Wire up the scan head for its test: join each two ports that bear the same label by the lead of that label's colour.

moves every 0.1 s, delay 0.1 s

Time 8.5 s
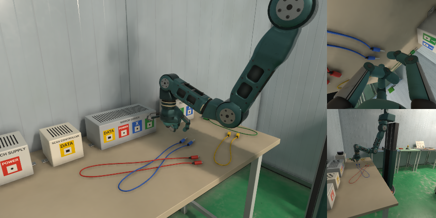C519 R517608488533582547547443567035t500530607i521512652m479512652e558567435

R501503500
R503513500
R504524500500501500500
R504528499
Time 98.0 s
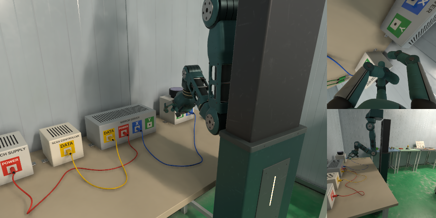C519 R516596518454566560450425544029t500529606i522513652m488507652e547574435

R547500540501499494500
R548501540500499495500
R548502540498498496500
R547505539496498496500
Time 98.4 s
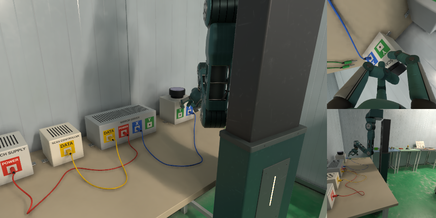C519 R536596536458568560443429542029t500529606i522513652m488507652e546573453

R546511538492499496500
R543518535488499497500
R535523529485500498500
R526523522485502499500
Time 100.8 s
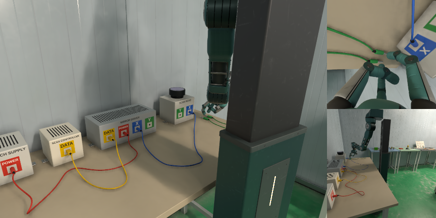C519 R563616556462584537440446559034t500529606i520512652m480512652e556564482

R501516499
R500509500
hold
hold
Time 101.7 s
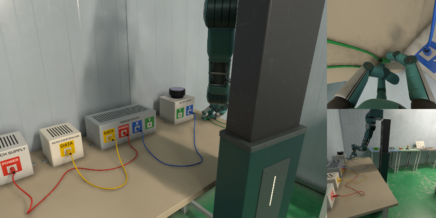C519 R563622556462584538440446559030t500529606i517510652m482510653e556564481

Ri481489487m516491489
Ri481489486
hold
Rm514492492
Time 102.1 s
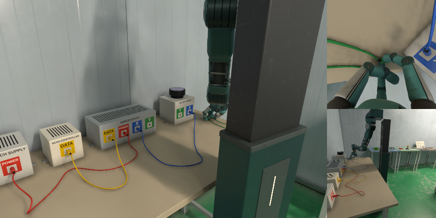C519 R563622556462584538440446559021t500529606i511506649m488507649e556564481

Ri482490487
Rt500500499
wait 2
R500498500
R500491500e500491499
R500483500e500482499
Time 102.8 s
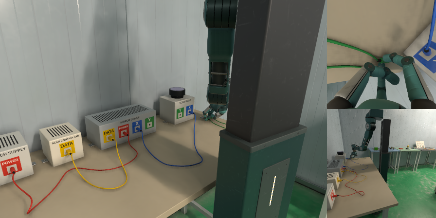C519 R563622556462584538440446559021t500529605i511506649m487507650e556562481

R500478500e500478500
R500478500e500479500
R500481500e500480500
R500489500e500486499
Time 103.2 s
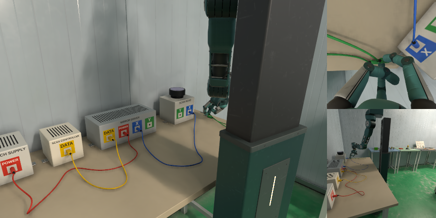C519 R563613556462584538440446559021t500529605i511506649m487507650e556555481

hold
hold
hold
hold
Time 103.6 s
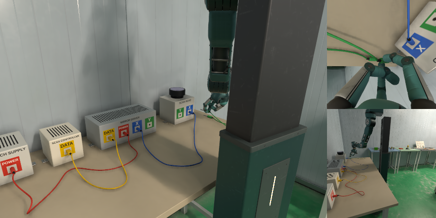C519 R563611556462584538440446559021t500529605i511506649m487507650e556552481

R501490492
R502480482501501500500
R501473472502501500500
R499472464504501500500
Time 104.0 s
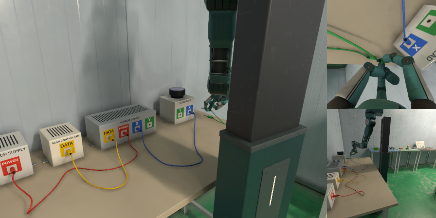C519 R563607553462584538440446559021t500529605i511506649m487507650e556554478

R493480459506502500500
R485491458507502500500
R472502471503502501500
R461511486499502502500
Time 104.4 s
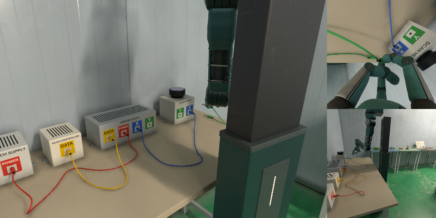C519 R559598534464581547442441556021t500529605i511506649m487507650e549561456

R463518498496503501500
R471521503494502500500
R481517504494501500500
R488511502496501501500
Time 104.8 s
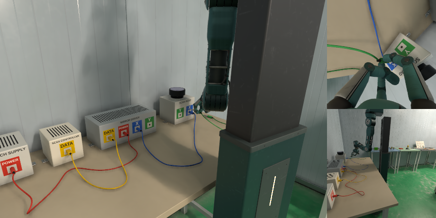C519 R546605533465583544444444561021t500529605i511506649m487507650e547561454

R494505501
hold
R500500500
hold
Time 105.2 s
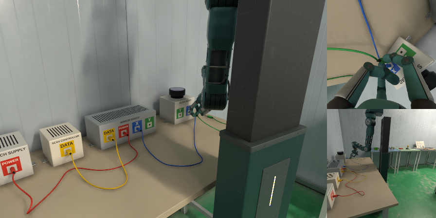C519 R542608533465584541445446564021t500529605i511506649m487507650e547561456

hold
hold
hold
R494503497
R489506496
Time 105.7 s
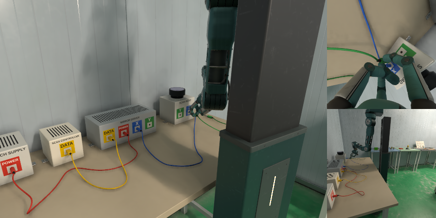C519 R541608533465584541445446564021t500529605i511506649m487507650e546561455

R485508496
R484508497501501500500
R486506500
R489503503
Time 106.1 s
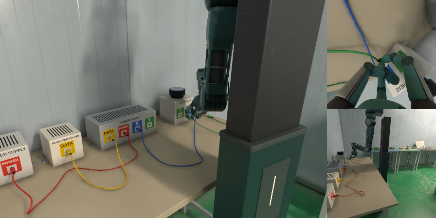C519 R536611532465584542446445564021t500529605i511506649m487507650e546561453

R492501506
R494500506
R495500507
R494500507
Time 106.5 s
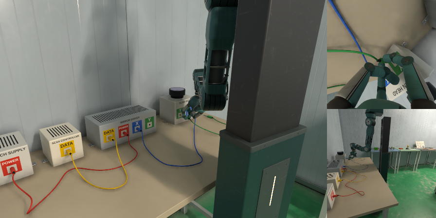C519 R532612534465584542446445564021t500529605i511506649m487507650e545561455

R494500507
R495500505
R497499503
hold
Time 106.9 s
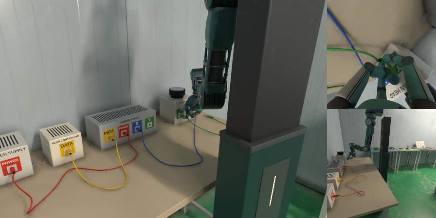C519 R530612537465584542446445564021t500529605i511506649m487507650e544561458

hold
R500500500
R499500501
R496500504
R493500508
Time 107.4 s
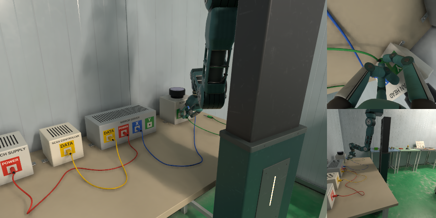C519 R530612537465584542446445564021t500529605i511506649m487507650e544561458

R490500511
R489501513
R488500514
R486500517t500500501
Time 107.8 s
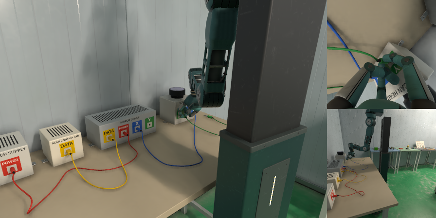C519 R528612539466584542446446565021t500529605i510506648m487507649e544560461

R488501515
R494501508
R499501502
R502500498
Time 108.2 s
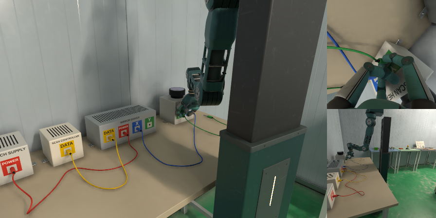C519 R526612541465584542446446564021t500529606i510506648m487508649e543559464

R502500498t500500499
hold
hold
Ri509505498m490506499
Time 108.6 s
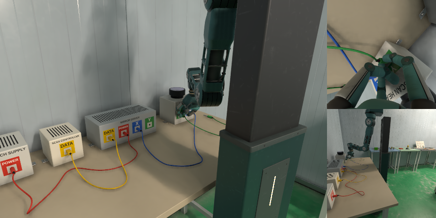C519 R526612541465584542446445564021t500529605i510506648m487508650e543560462

R501501499m491505498
Rt500500501i509505498m491505498
Ri512507500m492505500
Ri506504504m498501503
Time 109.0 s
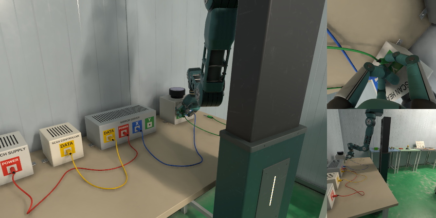C519 R526612541465584542446445564032t500529605i517510646m480512648e543560462

Ri501501505m501499504
Ri496498504
Ri497498503m503498502
hold
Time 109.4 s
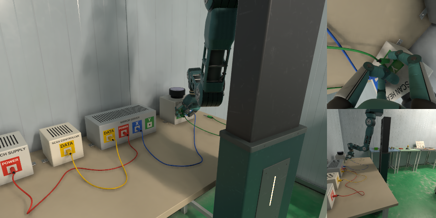C519 R527612541465584542446445564037t500529606i522513650m478513651e543560462

hold
hold
R504487496
R509475493501500501500
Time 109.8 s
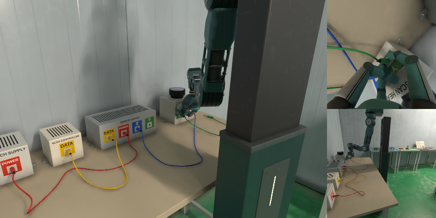C519 R527611541465584542446445564034t500529606i521512652m480512652e543560462

R519470498505499501500
R529471506508498501500
R537480516505497500500
R542491525500497499500
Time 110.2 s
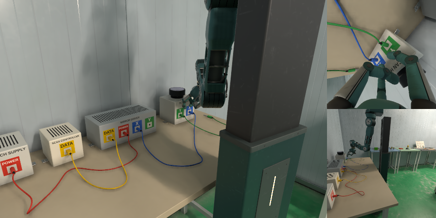C519 R536599541463580548445440558035t500529606i521512652m480512652e545560460

R544498530495497499500
R544501531493498499500
R543506529495498498500
R540512526497498499500
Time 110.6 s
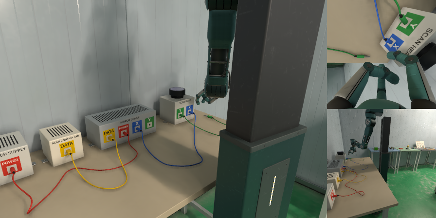C519 R556598554462583541442444560034t500529606i521512652m480512652e552555476

R532519520499498499500
R524523515
R514521509500500499500
R508515505
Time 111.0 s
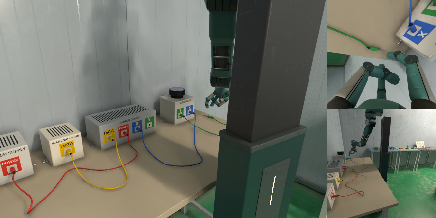C519 R569607563461584538440446559034t500529606i521512652m480512652e560548488

R503508502
hold
hold
hold
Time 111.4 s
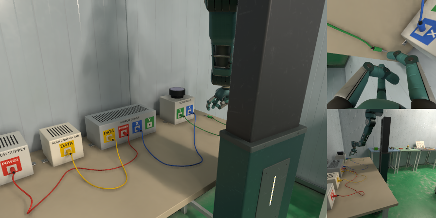C519 R570610563462584538440446559034t500529606i521512652m480512652e561546489

hold
hold
hold
R500512499
R500523499
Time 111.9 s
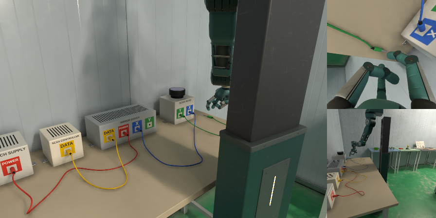C519 R570610563462584538440446559034t500529606i521512652m480512652e561546489

R500526499
R500523500
R500516500
R500509500
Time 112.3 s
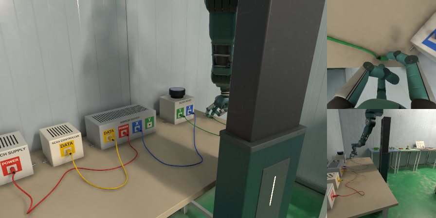C519 R570621563461584538440446559034t500529606i521512652m480512652e561545491

hold
hold
hold
Ri491495500m509495500
Ri481489490m519489490
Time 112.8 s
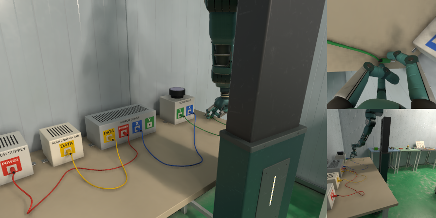C519 R570622563462584538440446559034t500529606i520512652m480512652e562544492

Ri480489489m520489489
Ri481489487m519489487
Ri481489487m519489487
hold
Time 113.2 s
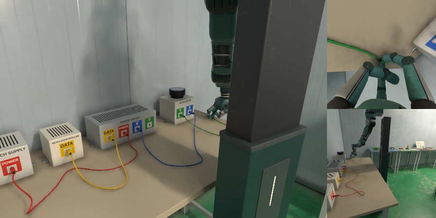C519 R570622563462584538440446559021t500529606i512507649m488507649e562544492

hold
hold
hold
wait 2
R503487497
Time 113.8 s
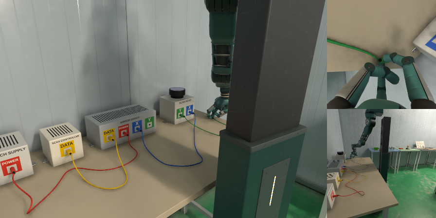C519 R570622563462584538440446559021t500529606i511507649m488507649e562544492

R506472492
R507460485
R504454478
R494459469
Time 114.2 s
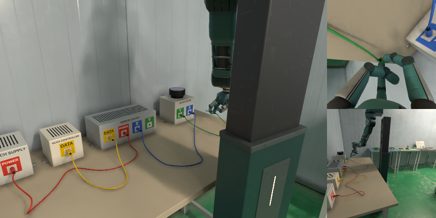C519 R572609559462584538440446559021t500529606i511507649m488507649e561550484

R483470461501501501500
R473483457505501501500
R467494455508500500500
R463499454507500500500
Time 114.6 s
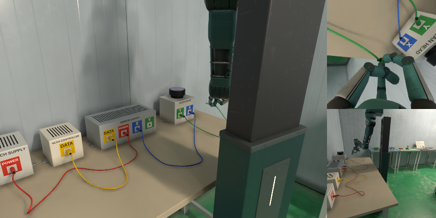C519 R564598542463582543441443557021t500529606i511507649m488507649e553559464

R462500456504501501500
R461501459502501502500
R460501462502501502500
R458501464501501502500
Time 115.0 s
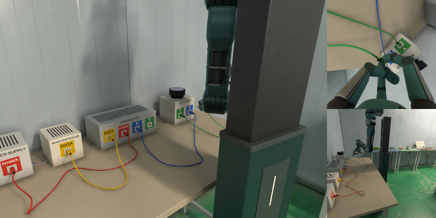C519 R548598523463579549442439554021t500529606i511507649m488507649e545562441

R457501466500501502500
R454501469499501503500
R452502472498501503500
R452506475497501503500
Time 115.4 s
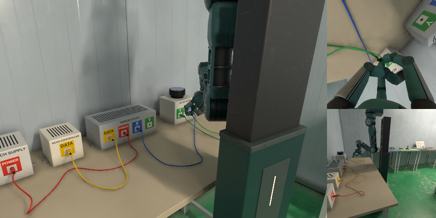C519 R528598508462578550445438556021t500529606i511507649m488507649e548560426

R453511479496501502500
R458516485495501501500
R465519491495500499500
R475517497495500499500
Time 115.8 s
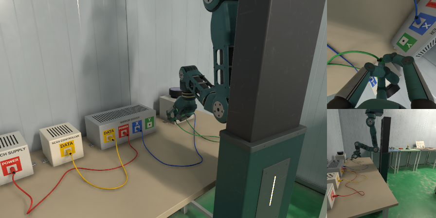C519 R509603500462580546447441560021t500529606i511507649m488507649e554560429

R485513501496500499500
R493507502
hold
hold
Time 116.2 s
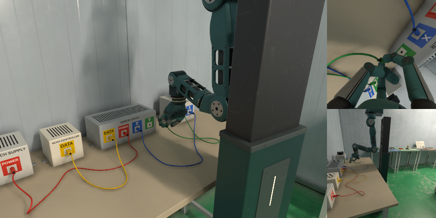C519 R503608500464583543446444563021t500529606i511507649m488507649e552561433

hold
R500500500
hold
hold
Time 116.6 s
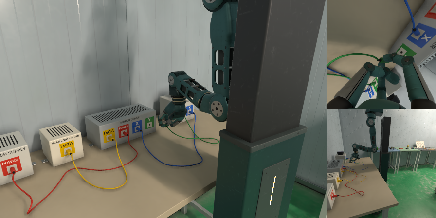C519 R503608500464583543446444563021t500529606i511507649m488507649e552561433

hold
R495503498
R489505496
R485506496
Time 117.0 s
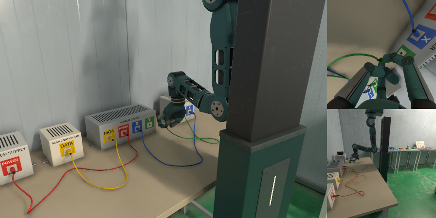C519 R501609499464583543446444563021t500529606i511507649m488507649e552561433

R484507498
R486505501
R489503504
R491501505
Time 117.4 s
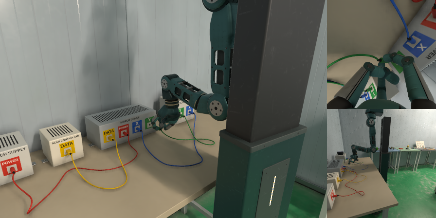C519 R495612499464583543446444563021t500529606i511507649m488507649e550562437

R494500506
R495500506
R495500507
R495500507
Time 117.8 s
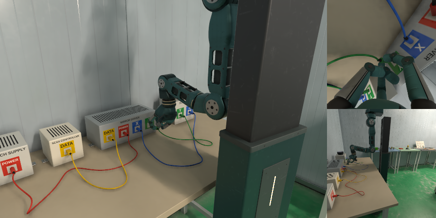C519 R493612501464583542446444563021t500529606i511507649m488507649e548562439

R495500506
hold
hold
R500500500
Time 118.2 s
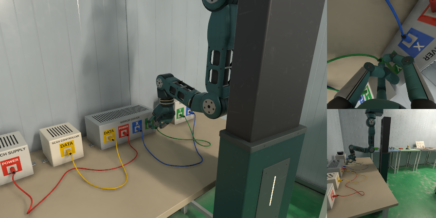C519 R491612503464583542446444563021t500529606i511507649m488507649e546562441

hold
R499500501
R496500504
R493499508
R491499511
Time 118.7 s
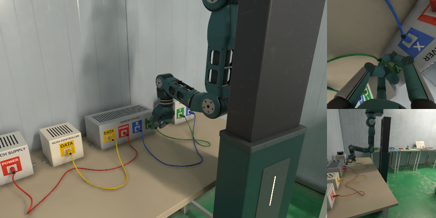C519 R490612504464583542446445563021t500529606i511507649m488507649e546562442

R489500513
R488500514
R486500516
R489501513
